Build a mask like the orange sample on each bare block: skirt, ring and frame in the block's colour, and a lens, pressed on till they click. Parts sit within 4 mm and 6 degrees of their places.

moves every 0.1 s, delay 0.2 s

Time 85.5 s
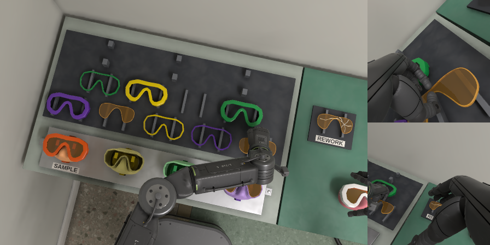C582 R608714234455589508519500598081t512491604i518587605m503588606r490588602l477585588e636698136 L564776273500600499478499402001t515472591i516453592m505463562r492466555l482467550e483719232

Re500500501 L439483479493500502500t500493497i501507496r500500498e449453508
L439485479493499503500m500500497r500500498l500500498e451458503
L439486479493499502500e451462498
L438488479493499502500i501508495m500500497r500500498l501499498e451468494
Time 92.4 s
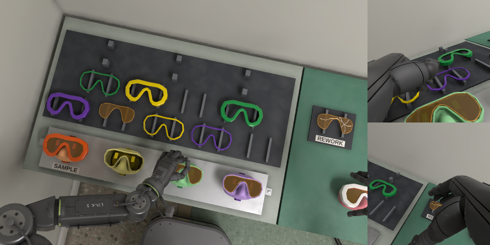C582 R608714234455589508519500598081t512491604i518587605m503588606r490588602l477585588e636697136 L503761251554584511479526406000t536439574i514444608m504456584r490454588l468454582e402711215

Lt494504496i500504499m500501494l501501491
L499500499t497502498r500500497l500500495
L499505499
L500511499
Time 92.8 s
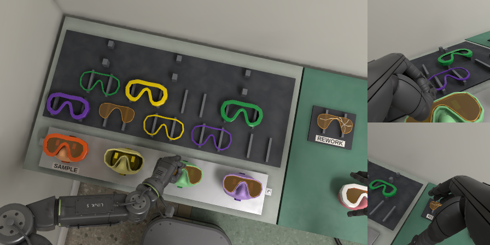C582 R608714234455589508519500598081t512491604i518587605m503588606r490588602l477585588e636697136 L503761251554584511479526406000t519461568i514458605m505463565r492466557l481468553e402711215

L500514500i500501500
L500514500e504506503
L499512499e504503503
L499511499e503504502
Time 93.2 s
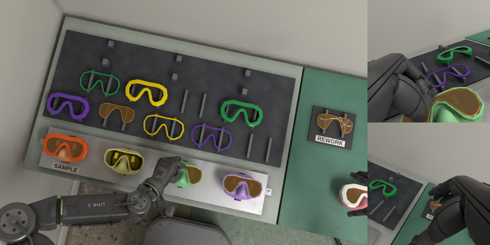C582 R608714234455589508519500598081t512491604i518587605m503588606r490588602l477585588e636697136 L503765251554584511479526406000t518463568i514459605m505464563r492466556l481468550e403712215

L499509499
L499511499
L499514500
L500515500
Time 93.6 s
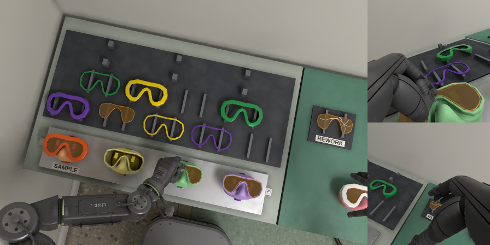C582 R608713233455589508519500598081t512491604i518587605m503588606r490588602l477585588e636697136 L503767251554583512479527406000t518463568i514459605m505464563r492466556l481468550e403713216

L500515500498499501500i500501500
hold
hold
L500514501
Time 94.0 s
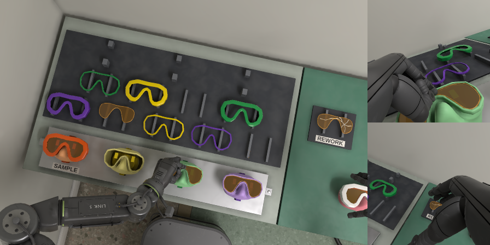C582 R608713233455589509519500598081t512491604i518587605m503588606r490588602l477585588e636697136 L503767251555583512479528406000t518463568i515459605m505464563r492466556l481468550e403714216

hold
L500512501
L500503501
L500491501
L500474500i499501500
L500460499e494477498
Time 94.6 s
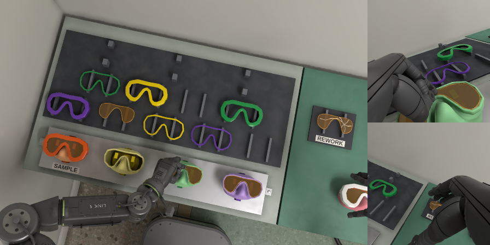C582 R608713233455589509519500598081t512491604i518587605m503588606r490588602l477585588e636697136 L503768251554583512480527406000t518463568i515459605m505464563r492466556l481468550e403714216

L499465497e496480498
L499481497i500499500e497487499
hold
hold
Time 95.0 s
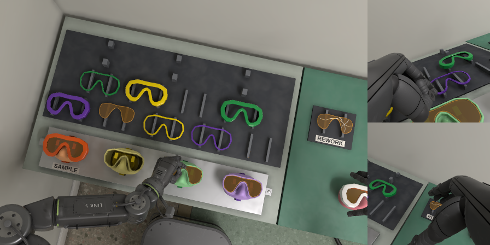C582 R608713234455589508519500598081t512491604i518587605m503588606r490588602l477585588e636697136 L503757251553584511480525405000t518463568i515460604m505464563r492466556l481468550e402708215

Li500501500
Li500502500
Li500501500
Lt500500502i500498501
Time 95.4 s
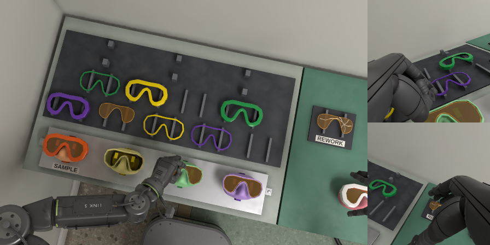C582 R608714234455589508519500598081t512491604i518587605m503588606r490588602l477585588e636697136 L503756251554584511479525405000t518463568i514460605m505464563r492466556l481468550e402707215

Lt499502515i498485504
Lt497516532i498468503
Lt495536534i498457499
Lt496544521i500462496l501500500
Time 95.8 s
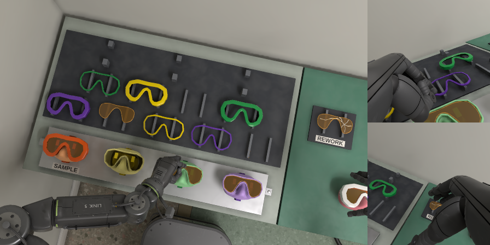C582 R608713234455589508519500598081t512491604i518587605m503588606r490588602l477585588e636697136 L503756251554584511479525405000t518463576i514454606m505464563r492466556l481468550e402707215

hold
Lt499517499i500488497
Lt500508499
hold
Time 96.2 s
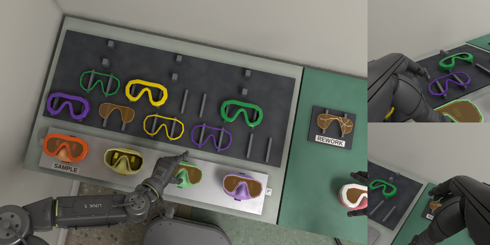C582 R608713234455589508519500598081t512491604i518587605m503588606r490588602l477585588e636697136 L503756251554584511479525405053t513505604i513416605m505464563r492466556l482468550e402707215

Lt500502500
hold
L495499504500500501500t500491501i500505502
L487497511499500504500t500488497i500511498
L476498522498499507500t500487494i500511495
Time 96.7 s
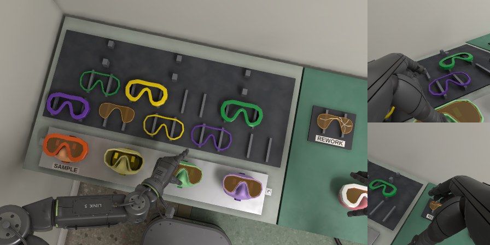C582 R608713234455589508519500598081t512491604i518587605m503588606r490588602l477585588e636697136 L503756251554584511479525405061t513511603i513411604m505464563r492466556l482468550e402707215

L464502533498499511500i500511489
L457506540497498513500i500510488
L453508543497498514500i500510492e495485493
L452509543497498514500t498505490i501510496e500484498
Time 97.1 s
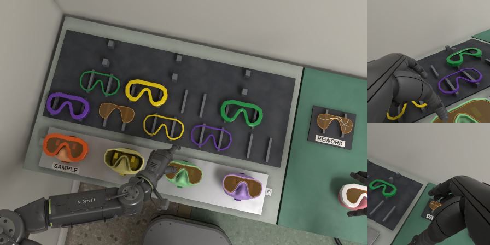C582 R608713234455589508519500598081t512491604i518587605m503588606r490588602l477585588e636697136 L496756258547588510478522405035t517491603i513425600m505464563r492466556l482468550e399704212

L452510544497498514500t498500488i501509499e502487501
L453511544497498514500t500493491i501505500e504493504
L454514543497498515500t501489494i501505500
L454516543497498515500t501490497i500505500e509500510
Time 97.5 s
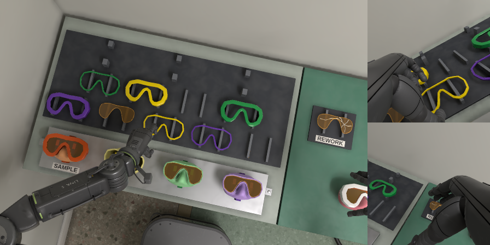C582 R608713234455589508519500598081t512491604i518587605m503588606r490588602l477585588e636697136 L479760273532595507477514404031t513494596i514438592m505464563r492466556l482468550e398699211

L454517542497499515500t501490499i500504500e512505514
L455518541497499514500t500497500i500503499e514504515
L458517538497499513500t501491497i502510495m500500498r500500498l500500498
L466518531498498511500t500501500i500501500m500499500r499500500l500499500
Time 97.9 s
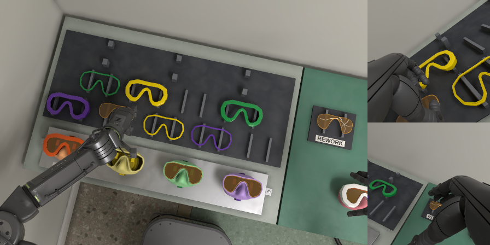C582 R608713234455589508519500598081t512491604i518587605m503588606r490588602l477585588e636697136 L463766289515599503477506403016t514482591i514443592m505464563r492466556l482468550e401699214

L477519521499499508500t501498500i500498501
L487517511500499505500t500495499i500503500m501500500r500499500l500499500
L494511504t500498501i499498501m500500501r500500501l500501500
Ll500501500
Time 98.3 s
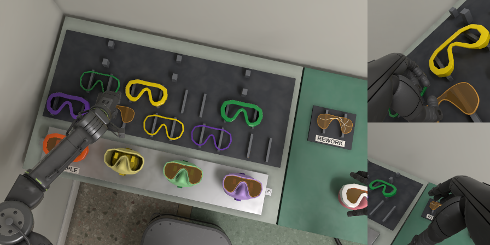C582 R608714234455589508519500598081t512491604i518587605m503588606r490588602l477585588e636697136 L450772301502600500478500402011t514479590i515446591m505463562r491466555l482467550e406700219

Lt500502501i499496501
hold
hold
hold
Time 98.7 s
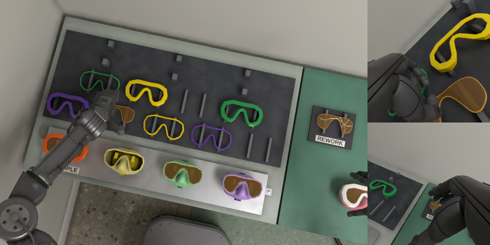C582 R608713234455589508519500598081t512491604i518587605m503588606r490588602l477585588e636697136 L448775302500600500479500402010t514476591i514445592m505463563r491467556l482468550e407701220

hold
hold
L501500499
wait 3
L499507499
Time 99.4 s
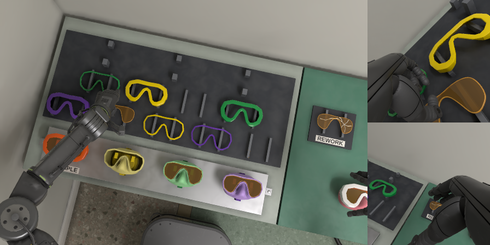C582 R608713234455589508519500598081t512491604i518587605m503588606r490588602l477585588e636697136 L449775302500600500478500402010t514477591i514444591m505463563r491467556l482468550e407702220

L498515498
L498519498
L499517498
L499512499
L500509499
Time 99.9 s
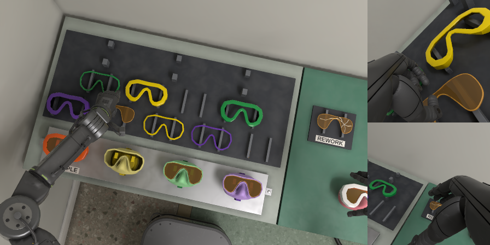C582 R608713234455589508519500598081t512491604i518587605m503588606r490588602l477585588e636697136 L448779302500600500478500402010t514477591i514444591m505463563r491467556l482468550e408703220

L500505499
hold
hold
hold
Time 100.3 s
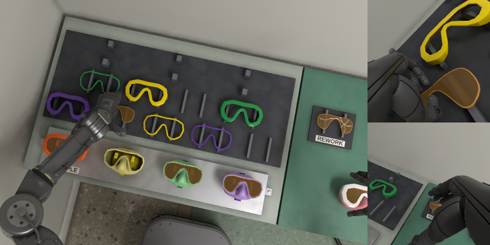C582 R608713234455589508519500598081t512491604i518587605m503588606r490588602l477585588e636697136 L448783302500600500478500402010t514477591i514444591m505463563r491467556l482468550e409705221

Lt500497500i500503500
Lt500495500i500505500
hold
Li500505500
Li500505500
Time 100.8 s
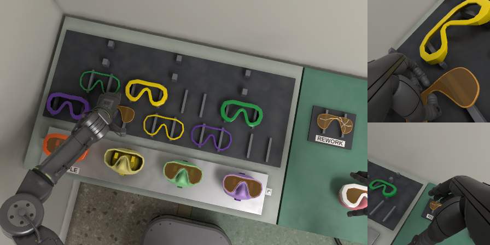C582 R608713234455589508519500598081t512491604i518587605m503588606r490588602l477585588e636697136 L448783302500600500478500402007t514474591i515446592m505463563r491467556l482468550e409705221

Lt500499500i501505500
Lt500499500i501505500
Lt500501499i500501499
Lt500498498i500503498m500500498r500500498l501499499
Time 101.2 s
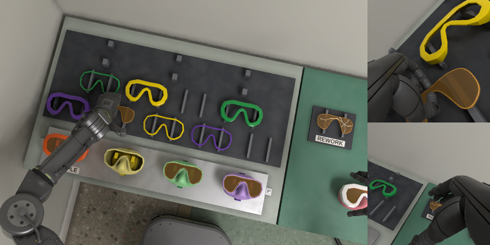C582 R608713234455589508519500598081t512491604i518587605m503588606r490588602l477585588e636697136 L448783302500600500478500402002t514472591i515451592m505463563r491467556l482468550e409705221

Lt501497497m500500497l501500498
L500499499t501497498r500500497
L500496499t501496499i501504499m500500497l500500498
L500492499m500500497r500500498l500500498
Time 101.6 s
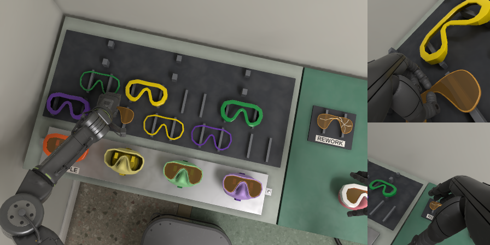C582 R608714234455589508519500598081t512491604i518587605m503588606r490588602l477585588e636697136 L448783302500600500478500402001t514472590i516453591m505463561r491466555l482467549e409705221

L500486498r500500498
L500480496t500495499m500500497r500500498l501499498e497488497
L503474484498500500500t500496499i500503498r500499498e491485492
L506471470495500501500l500499499
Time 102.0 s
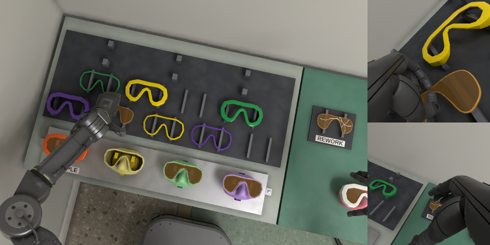C582 R608714234455589508519500598081t512491604i518587605m503588606r490588602l477585588e636697136 L448781302500600500479500402001t515472590i516454592m505463558r492467552l482467547e408704221

L510471456493500501500
L512474449492500502500t501496498i501504498r500499499
L513478444492500502500t501495498l500500499
L513481444491499502500r500499499
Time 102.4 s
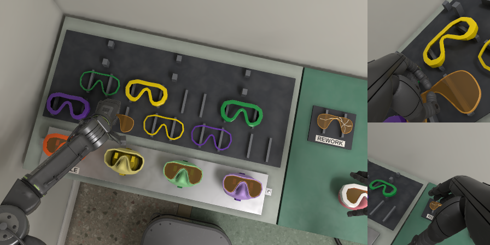C582 R608713234455589508519500598081t512491604i518587605m503588606r490588602l477585588e636697136 L450771291499600495479495402000t514471591i515453592m505463556r492466550l482466545e403699216

L512484446491499501500
L511487452492500501500e490495486
L509491460493500501500l500500501
L506493469495500501500
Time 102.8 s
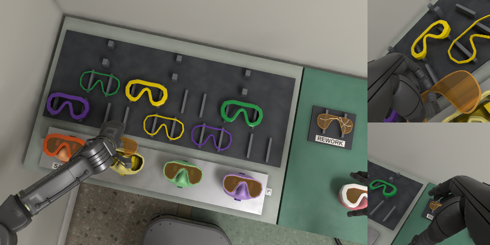C582 R608713234455589508519500598081t512491604i518587605m503588606r490588602l477585588e636697136 L455765272497599486480485403000t515471591i516453592m505463556r492465549l482466544e396697208

L504496481m500500501r500500501
hold
L500499497499500500500
Lt501497498i500503498m500500499r500500499
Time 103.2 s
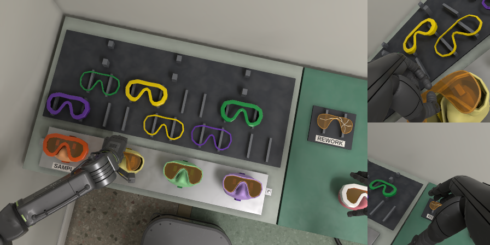C582 R608713234455589508519500598081t512491604i518587605m503588606r490588602l477585588e636697136 L457762262496598481480480404000t515471591i516453592m505463556r492465550l482466545e394697205

hold
L500501499
L500506499500498502500
L500511500500497504500
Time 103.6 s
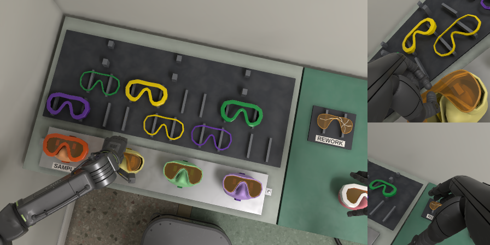C582 R608714234455589508519500598081t512491604i518587605m503588606r490588602l477585588e636697136 L457762262496598480480480404000t515471590i516453592m505463556r492465550l482466545e394697205

L500513500500497504500e506505509
L500513500e503507506
L500511499501499501500
L500509499
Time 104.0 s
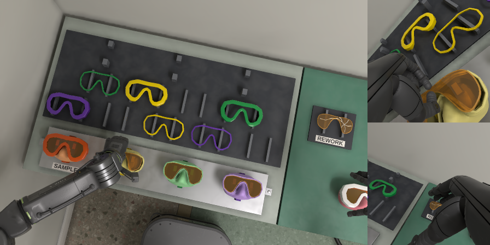C582 R608714234455589508519500598081t512491604i518587605m503588606r490588602l477585588e636697136 L457766262493598480484479404001t515471590i515453592m505463555r492465549l482466545e395697207

L500506499
L500504499
L500502499
hold
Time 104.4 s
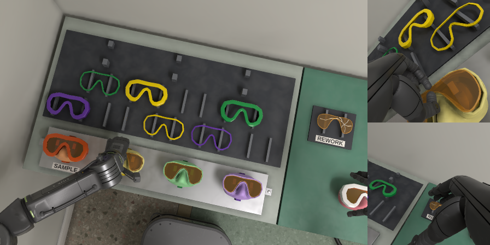C582 R608713234455589508519500598081t512491604i518587605m503588606r490588602l477585588e636697136 L457769262492598480484479403001t515471590i515453592m505463555r492465549l482466545e396699208

hold
Lt500498499m500500501r500500501
Lt500499500i500501500m500500501r500500501
Lt500501500i500499500m500500499r500500499
